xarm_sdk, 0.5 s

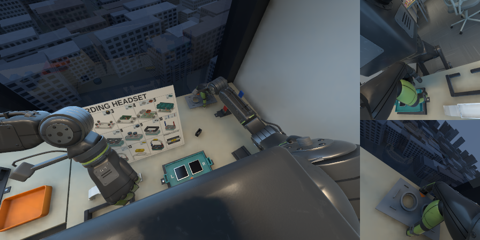R 548 -326 15, 1 -1 -100, 100 -4 1, 96, tips 15 -10 123, 24 103 125, 6 105 125, -10 40 66, -21 39 59. L 169 111 212, 0 0 -100, 95 33 0, 14, tips 15 -26 124, 15 -67 125, 6 -44 74, -10 -40 66, -22 -39 59. Base. Head -20 58. Camera 87 -24 622, 50 -18 -85, -34 -94 0
right.set_servo_cartesian([548.3, -326.0, 14.8, 179.4, 0.4, 87.5])
right.set_gripper_position(850)
right.move_thumb(14.9, -10.3, 123.2)
right.move_index(23.7, 103.4, 125.1)
right.move_middle(5.9, 105.1, 125.3)
right.move_ring(-10.3, 40.1, 66.0)
right.move_little(-21.3, 39.1, 59.3)
left.set_servo_cartesian([168.5, 110.9, 212.3, -179.9, 0.2, 109.0])
left.set_gripper_position(126)
left.move_thumb(14.8, -26.2, 124.1)
left.move_index(15.3, -67.3, 125.3)
left.move_middle(6.1, -43.5, 74.3)
left.move_ring(-10.3, -40.2, 65.7)
left.move_little(-21.7, -38.7, 59.3)
base.move(0.0, 0.0, 0.0)
head.move(-19.9, 57.9)

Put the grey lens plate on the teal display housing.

right.set_servo_cartesian([548.2, -326.0, 11.2, 179.4, 0.4, 87.4])
right.set_gripper_position(723)
right.move_thumb(14.9, 2.9, 125.6)
right.move_index(23.7, 99.3, 126.3)
right.move_middle(5.9, 99.4, 126.0)
right.move_ring(-10.3, 40.1, 63.0)
right.move_little(-20.3, 39.1, 55.9)
left.set_servo_cartesian([168.3, 110.7, 212.3, -179.9, 0.2, 109.0])
left.set_gripper_position(128)
left.move_thumb(15.0, -25.6, 124.2)
left.move_index(15.1, -67.0, 125.2)
left.move_middle(6.0, -43.7, 74.5)
left.move_little(-21.4, -38.7, 59.5)
base.move(-0.1, 0.1, 0.0)
